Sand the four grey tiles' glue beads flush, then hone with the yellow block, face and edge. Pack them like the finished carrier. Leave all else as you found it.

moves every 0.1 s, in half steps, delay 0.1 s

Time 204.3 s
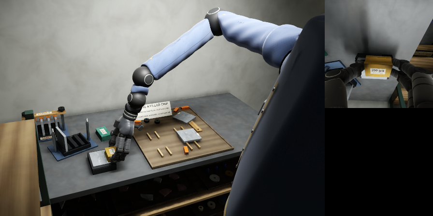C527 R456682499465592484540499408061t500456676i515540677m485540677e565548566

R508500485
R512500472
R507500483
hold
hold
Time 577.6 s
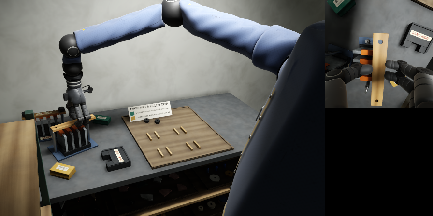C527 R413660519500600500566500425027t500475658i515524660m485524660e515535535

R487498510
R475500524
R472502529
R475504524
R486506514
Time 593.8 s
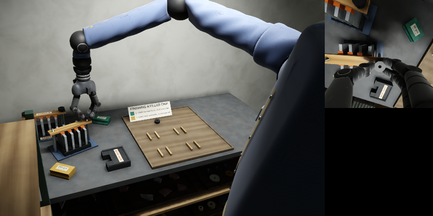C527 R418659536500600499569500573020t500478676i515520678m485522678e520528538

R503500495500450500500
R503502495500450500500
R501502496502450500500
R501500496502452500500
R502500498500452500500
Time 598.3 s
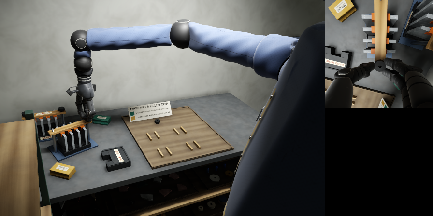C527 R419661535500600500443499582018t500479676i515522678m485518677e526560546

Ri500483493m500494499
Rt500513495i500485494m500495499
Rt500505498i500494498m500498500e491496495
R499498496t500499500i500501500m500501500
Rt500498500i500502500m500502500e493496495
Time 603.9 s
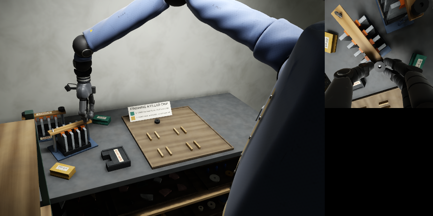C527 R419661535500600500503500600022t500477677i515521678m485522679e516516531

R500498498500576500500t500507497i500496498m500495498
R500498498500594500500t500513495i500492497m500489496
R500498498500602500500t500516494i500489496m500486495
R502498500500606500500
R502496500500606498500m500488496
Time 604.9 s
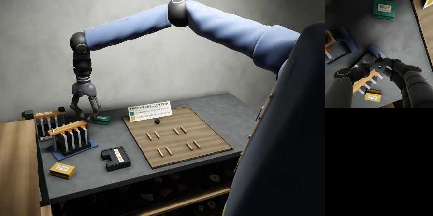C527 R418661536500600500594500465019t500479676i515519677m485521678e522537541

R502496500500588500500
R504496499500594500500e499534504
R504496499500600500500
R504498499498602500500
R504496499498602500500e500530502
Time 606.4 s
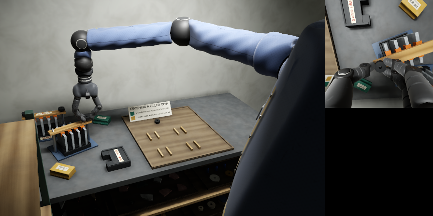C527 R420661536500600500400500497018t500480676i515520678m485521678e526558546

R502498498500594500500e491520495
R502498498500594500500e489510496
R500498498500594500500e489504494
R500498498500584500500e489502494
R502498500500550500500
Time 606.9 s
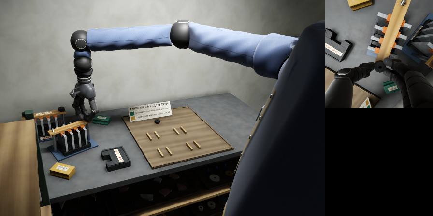C527 R419662535500600500426500567018t500479676i515520678m485521678e526559545

R504496499500516500500
hold
hold
Rt500510496i500492497m500491497
Rt500503499i500498499m500497499e491494495
Rt500499500i500501500m500501500
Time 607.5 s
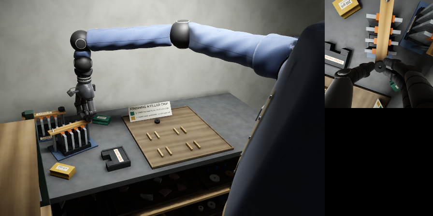C527 R419661535500600500431500573019t500479676i515520678m485521678e526559546

R504496499t500498500i500502500m500502500
Rt500497500i500503500m500503500
Rt500496500i500504500m500505500
R502496498t500494500i500506500m500505500
Ri500506500
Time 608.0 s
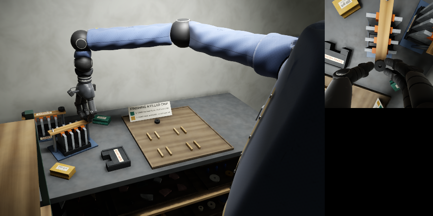C527 R420661536500600500431500573028t500475676i515525678m485525678e526558546

R499496496500500500500i500505500
Ri500501500
Ri500499500
R501494496
R501492496500490500500e491490495
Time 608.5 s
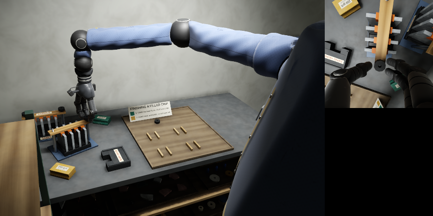C527 R419661536500600500431500573035t500471676i515529678m485528678e526558546

R502492498500454500500
R502492498502420500500
R502494500502404500500
R502496500500402500500
R502496500500402500500e493480497
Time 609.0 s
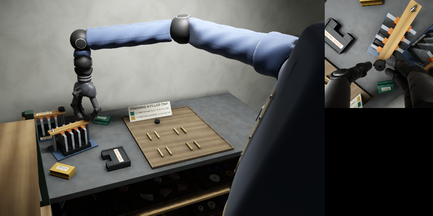C527 R420660536500600500402500521035t500471676i515528678m485528678e525553545

R502496500500402502500
R502496498500402500500
R500496500502402500500e488476490
R498496498502402502500
R500496498500402500500
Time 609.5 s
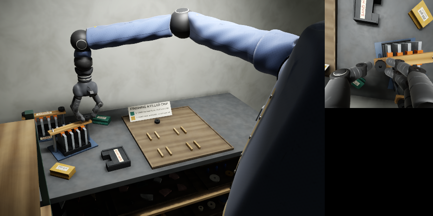C527 R419660537500600500425500434035t500471676i515528678m485528678e525546544

R500496498500402500500e486478488
R500496498500402500500
R498496498502402502500
R499498496502402502500e486476486
R499496496500400500500
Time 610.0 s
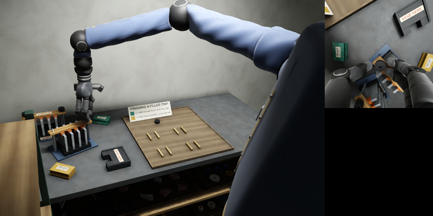C527 R419661537500600500517500401035t500471676i515528678m485528678e523538542

R497494496500400500500
R497496496502398502500
R497496496502398502500e485468480
R501496494500398500500
R499494494500398500500
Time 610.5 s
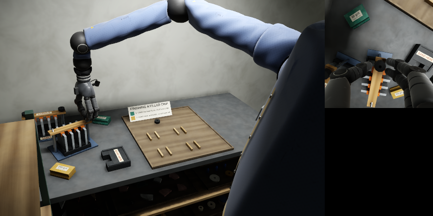C527 R418660536500600500591500458035t500471676i515528678m485528678e520528538

R499496494500396502500
R501496494502394502500
R501496494502394502500e479466471
R501496494500392500500
R503496495500392500500
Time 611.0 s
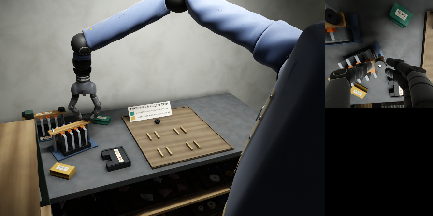C527 R418660536500600500590500544035t500471676i515528678m485528678e516518531

R503498493500388500500
R503500495502392502500
R503500495502398502500e485494484
R502498498500414500500e496508499
R502500498500450500500
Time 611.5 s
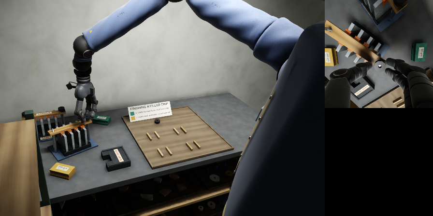C527 R419661535500600500512500599035t500471676i515528678m485528678e514511526

R502498498
hold
hold
hold
Rm500499500
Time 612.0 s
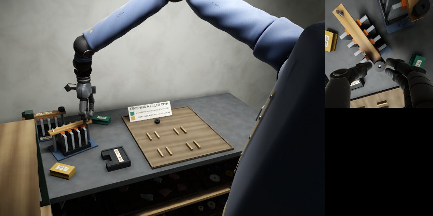C527 R419661535500600500498500600035t500471676i515528678m485528678e513511526

R502498498500502500500t500504500i500495500m500495500e497520507
R502498498500504500500e500524510
R502498498500506500500t500504500m500495500e502526512
R500496498500508500500t500504500i500495500m500495500e502528512
R502496498500508500500t500504500i500496500m500499500e500528512
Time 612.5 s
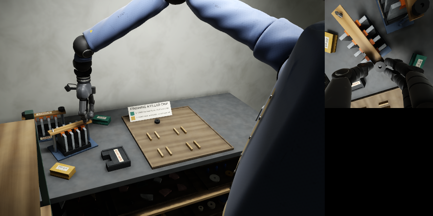C527 R419661536500600500502500600025t500475676i515523678m485522678e515514529

R501496496500512500500t500504500i500495500e500532514
R499496496500542500500t500499500i500500501m500499500e505544521
R500498498500574500500t500505498i500496498m500493498
R500498500500594500500t500511496i500492497m500489497
R500498500500602500500t500515494i500489495m500487495
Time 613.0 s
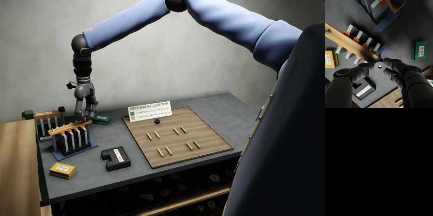C527 R418661536500600500558500582020t500478676i515520678m485521678e518523535

R502498498500604500500m500488496
R502496500500606498500t500515495i500490497m500488496
R502496500498606498500
R502496500500604500500
R502496500500600500500e501538508
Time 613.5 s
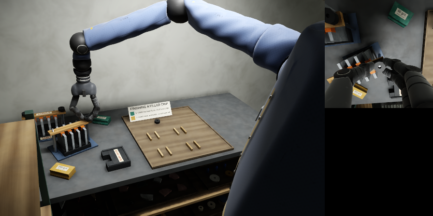C527 R418661536500600500600500506019t500478676i515519678m485520678e521534540

R502498500500592500500e496522501
R502496500500586500500
R502496500500586500500
R504498499500594500500e499536504
R504498499500600500500
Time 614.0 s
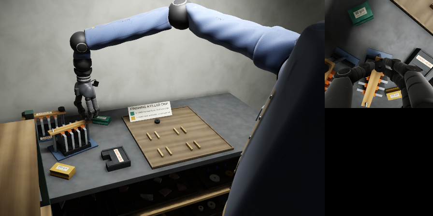C527 R419661537500600500563500422019t500479676i515519678m485521678e523540543

R504498499500600500500
R504498499498600500500e500530502
R504498497498600498500
R504496497500598498500
R504498497500596500500
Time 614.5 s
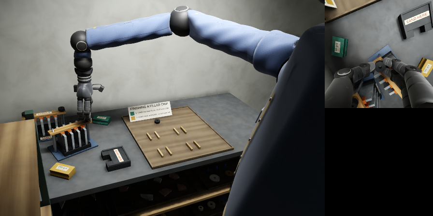C527 R419661537500600500483500401018t500479676i515520678m485521678e525548544

R504498497500596500500
R504498497500598500500
R503498495500598500500e498524498
R503498495500598500500
R501498496500596498500t500513495i500489496m500486495
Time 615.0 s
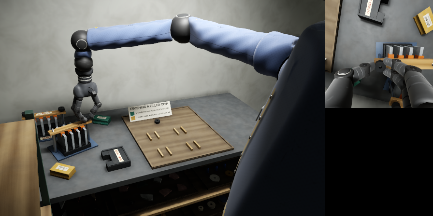C527 R420661536500600500407500462018t500480676i515520678m485521678e526554546

R502498498500596500500
R502498498500596500500
R502498498500594500500e493516495
R502498498500594500500e491508495
R502498498500594500500e491506495
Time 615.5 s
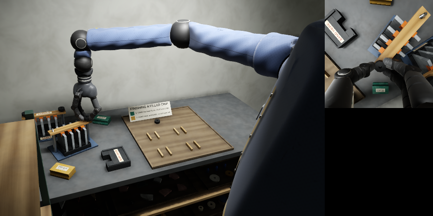C527 R419661535500600500409500541018t500479676i515520678m485521678e526559546

R502498498500584500500e491502495
R502498500500550500500
hold
hold
Rt500513495m500488496
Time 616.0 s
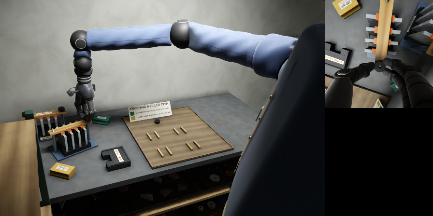C527 R419661535500600500432500573018t500479676i515520678m485521678e526559546

R504496499t500506497i500495498m500494498
Rt500499500i500501500m500501500e491490495
Rt500499500i500502500m500502500
Rt500498500i500503500m500503500
Rt500497500i500504500m500504500
Rt500494500i500506500m500506500
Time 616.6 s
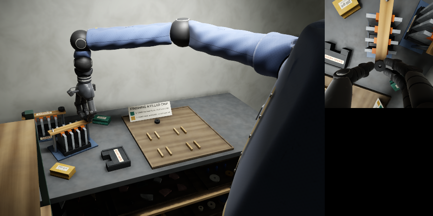C527 R420661536500600500431500573026t500475676i515524678m485524678e526558546

Ri500506500
R499496496500500500500i500505500m500503500
Ri500502500m500501500
Ri500499500
Ri500499500
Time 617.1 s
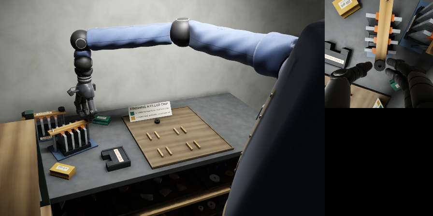C527 R419661536500600500431500573035t500471676i515529678m485528678e526557545

R502494498
R502494498500474500500
R504494497500434500500
R504494497502410500500e491478495
R502494498502402502500
R500494500500400500500
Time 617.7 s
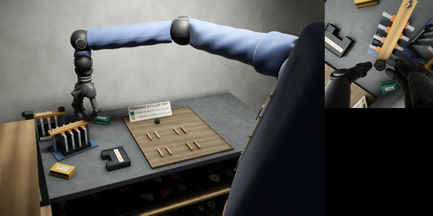C527 R420660536500600500402500521035t500471676i515528678m485528678e526553546

R502496500500402500500
R500496500500402500500e491478493
R500498500500402500500
R500496498502402500500
R500496498502402502500e491478491
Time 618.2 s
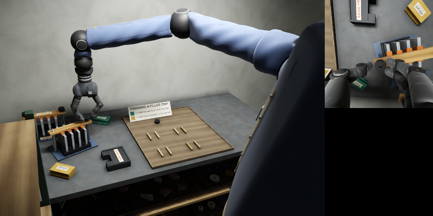C527 R419661537500600500419500442035t500471676i515528678m485528678e525547544

R500496498500402502500
R500494498500402500500
R500496498502402500500e483474484
R498496498502402502500
R497496496500400500500
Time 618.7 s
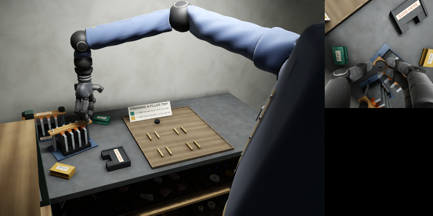C527 R419661537500600500498500400035t500471676i515528678m485528678e523538542

R499496496500400500500e483474482
R499496496502398502500
R499496496502396502500
R499498494500398500500
R497496494500398500500e482468476
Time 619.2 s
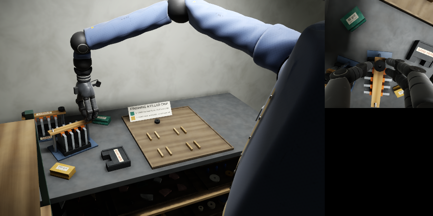C527 R418661536500600500586500449035t500471676i515528678m485528678e520530538

R499496494502396502500
R501494494502396502500
R501496496500394500500
R501496494500392500500
R501498494502392502500
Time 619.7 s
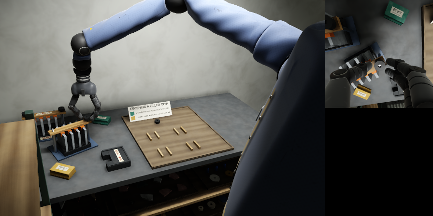C527 R418661536500600500594500535035t500471676i515528678m485528678e517519532

R501498494502392502500e479466467
R503498495500394500500
R503498495500398500500e484488478
R504500497500404500500e495504495
R504500497500428500500e496512501
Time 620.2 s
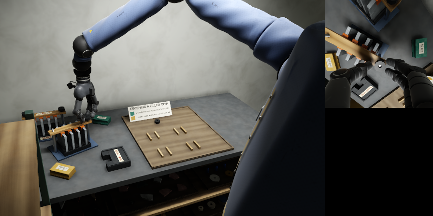C527 R419661535500600500513500599035t500471676i515528678m485528678e514511526

R502498498500466500500
hold
hold
hold
Rt500504500i500495500m500495500e499516504
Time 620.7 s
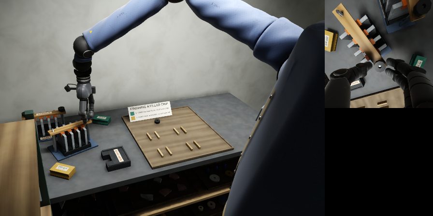C527 R419661535500600500498500600035t500471676i515528678m485528678e513512526

R502496498502504500500
R502498500502508500500t500504500i500495500m500495500e502526512
R500496498500508502500t500504500i500495500m500495500e505528517
R502496498500506500500t500504500i500495500m500495500e502528514
R501496496500512500500t500504500i500495500m500495500e500534514
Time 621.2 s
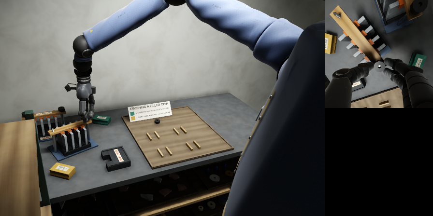C527 R419661535500600500503500600023t500476676i515521678m485522679e515515530

R499498496500542500500t500499500i500499500m500499499
R500498498500574500500t500505498i500496498m500495498
R500498498500594500500t500511496i500492497m500490496
R500498498498602500500t500516494i500489496m500487495
R500498500498606500500
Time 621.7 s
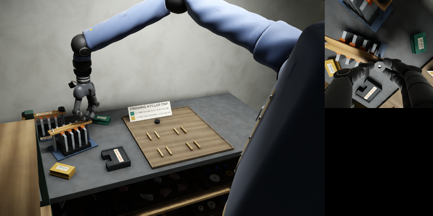C527 R418661536500600500573501569019t500478676i515519678m485520678e519525536

R502496500500606500500m500487496
R502496500500604498500
R502496500500604498500m500488496
R502496500500600500500
R502498500500592500500e499530504
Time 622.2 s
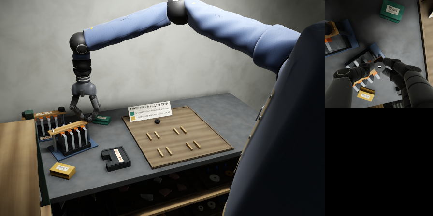C527 R418661536500600500599500488019t500478676i515519677m485520678e522536541

R502496500500586500500
R502496500500588500500e498526502
R504498499500594500500
R504496499500600500500
R504496499500600500500
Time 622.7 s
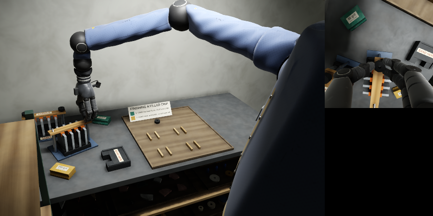C527 R419661536500600500546500411019t500478676i515519677m485520678e523542543

R504498499498602500500e501532504
R504498499498600500500
R504498497500598498500
R504498497500598498500
R504498497500596500500
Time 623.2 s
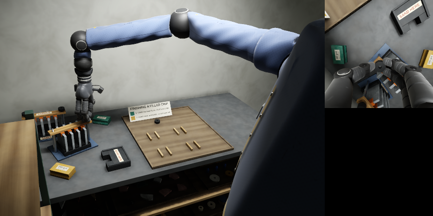C527 R419661536500600500464500407018t500479676i515520678m485521678e525550545

R504498497500596500500e500524500
R504498497500598500500
R503496495500598498500
R504498497500598498500
R501498496500596500500e495522497
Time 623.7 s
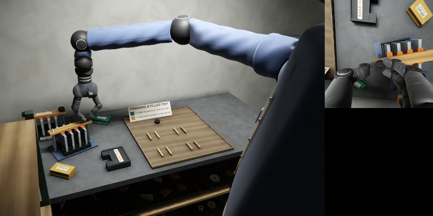C527 R419661536500600500404500471018t500479676i515520678m485521678e526557546

R503498495500594500500
R502498498500594500500
R502498498500594500500e491512495
R502498498500594498500e489500492
R502498498500584498500
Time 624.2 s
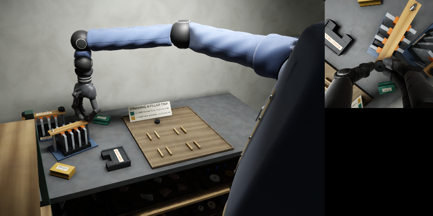C527 R419661535500600500422500563018t500479676i515520678m485521678e526559546

R502498498500550500500e491506495
R504498499500516500500
hold
hold
R504496499t500509497i500492497m500491497
Rt500503499i500498499m500497499e493492495
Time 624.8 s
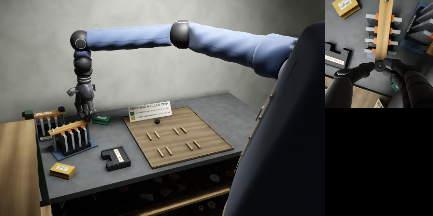C527 R419661535500600500432500573018t500479676i515520678m485520678e526560546

Rt500499500i500501500m500501500
Rt500498500i500502500m500502500
Rt500497500i500503500m500503500
Rt500496500i500505500m500505500
Rt500495500i500506500m500506500
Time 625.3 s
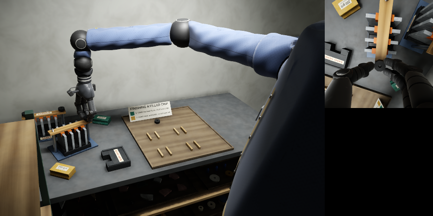C527 R419661536500600500432500573025t500476676i515523678m485523678e526558546

Ri500506500m500504500
hold
Rt500499500i500501500
R499496496i500499500
R501494496
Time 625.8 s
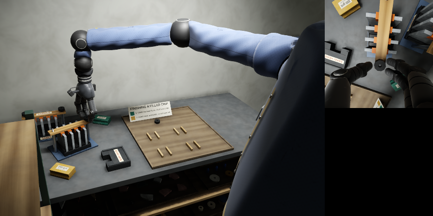C527 R419661536500600500432500573034t500471676i515529678m485528678e526558545

R501492496500492500500t500499500
R502494498500456500500e491488495
R502494500502418500500
R502492500502404502500
R502494498500402502500e496478499
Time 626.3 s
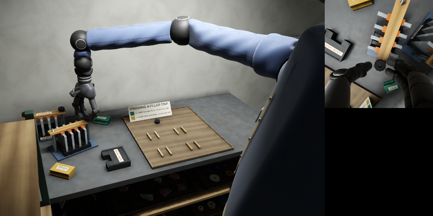C527 R419661536500600500408500539035t500470676i515528678m485528678e526554546

R502498500500402500500
R500496500502402500500
R502500498500402500500
R500496500500402500500e491476491
R500494500502402502500
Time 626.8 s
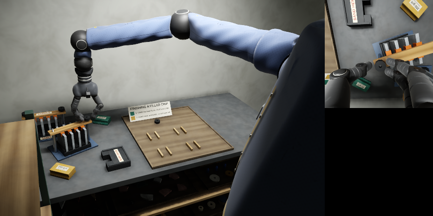C527 R420661536500600500413500450035t500470676i515528678m485528678e525547545

R500494498502402502500
R500494498500402500500
R500498498500402500500e481480485
R495496497502402500500
R497496496502400500500
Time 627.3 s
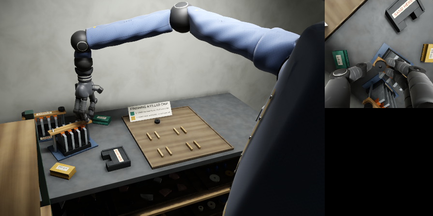C527 R419661537500600500497500400035t500470676i515528678m485528678e523539542

R499496496500400502500e486476486
R499496496500398502500
R499496496502398502500
R499496496502398500500e482470478
R499496494500398500500
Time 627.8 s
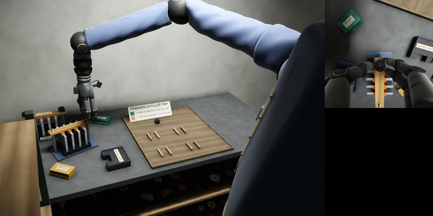C527 R419661537500600500580500441035t500470676i515528678m485528678e520530539

R499494494500398500500
R501496494502396502500
R499496496502394502500e482468474
R501496494500392500500
R501496494500392500500
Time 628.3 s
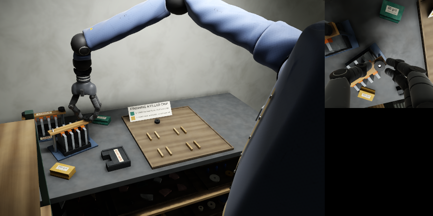C527 R418661536500600500597500525035t500470676i515528678m485528678e517520533

R501498496502392502500
R503498493502392502500e476468465
R503498495500396500500e479476469
R503498495500402500500e488496486
R504498497500412500500e494510499
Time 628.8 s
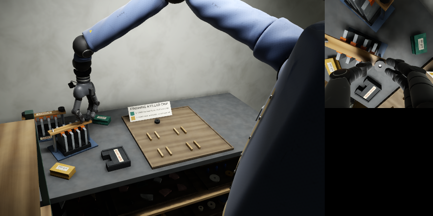C527 R419661535500600500522500598035t500470676i515528678m485528678e513511526

R504500497500446500500
R502500498500480500500
hold
hold
hold
